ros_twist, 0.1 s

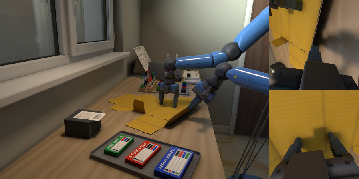R 563 42 15, 0 0 -100, 100 -8 0, 76. L 399 161 71, 57 -7 -82, -82 7 -57, 0. Base. Camera 140 1096 414, 51 -82 -27, -85 -53 1

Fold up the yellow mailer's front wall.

right_twist: {linear: {x: 0.000, y: 0.000, z: 0.000}, angular: {x: 0.00, y: 0.00, z: 0.00}}
right_gripper: {position: 0.078}
left_twist: {linear: {x: 0.114, y: -0.010, z: 0.004}, angular: {x: -0.15, y: 0.70, z: -0.11}}
left_gripper: {position: 0.000}
cmd_vel: {linear: {x: 0.000, y: 0.000}, angular: {z: 0.00}}
